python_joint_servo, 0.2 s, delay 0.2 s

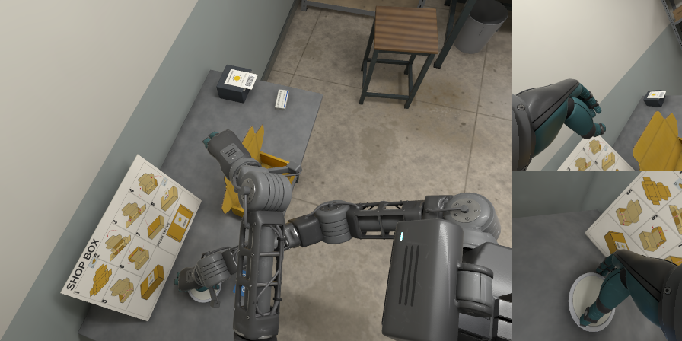R joints 56 -2 -52 60 27 -73 27, 652 61 837, -11 -4 -99, 94 32 -12, 91, tips 15 -6 125, 21 99 125, 4 100 125, -13 100 122. L joints 104 0 -72 73 58 -63 43, 596 -203 1267, 36 -25 -90, -73 52 -44, 22, tips 15 -28 124, 21 -65 125, 4 -65 125, -12 -65 121. Torso joints 299. Base. Camera 347 133 1973, 22 -40 -89, -94 -34 -8
right.servo_j([0.976, -0.035, -0.910, 1.040, 0.471, -1.267, 0.469])
right.gripper.move(0.091)
right.move_thumb(0.015, -0.006, 0.125)
right.move_index(0.021, 0.099, 0.125)
right.move_middle(0.004, 0.100, 0.125)
right.move_ring(-0.013, 0.100, 0.122)
left.servo_j([1.823, 0.007, -1.250, 1.271, 1.005, -1.094, 0.758])
left.gripper.move(0.022)
left.move_thumb(0.015, -0.028, 0.124)
left.move_index(0.021, -0.065, 0.125)
left.move_middle(0.004, -0.065, 0.125)
left.move_ring(-0.012, -0.065, 0.121)
torso.move(0.299)
base.move(0.000, 0.000, 0.000)

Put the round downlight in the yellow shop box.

right.servo_j([1.042, -0.066, -0.952, 0.926, 0.558, -1.281, 0.450])
right.gripper.move(0.096)
right.move_thumb(0.015, -0.009, 0.125)
right.move_index(0.021, 0.103, 0.125)
right.move_middle(0.004, 0.103, 0.125)
right.move_ring(-0.013, 0.103, 0.122)
left.servo_j([1.823, 0.007, -1.249, 1.270, 1.006, -1.094, 0.757])
left.move_ring(-0.012, -0.066, 0.122)
